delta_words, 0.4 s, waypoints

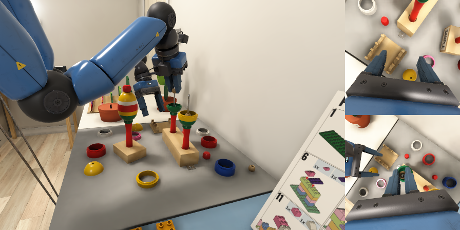R 12 134 638, 19 88 43, 91 0 -42, 16. L -67 253 737, 33 88 -33, -70 0 -71, 75. Base. Camera 339, 1 34 94, 100 -4 0

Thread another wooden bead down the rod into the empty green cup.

R down 41 open 14 L right 0 tipaway 0
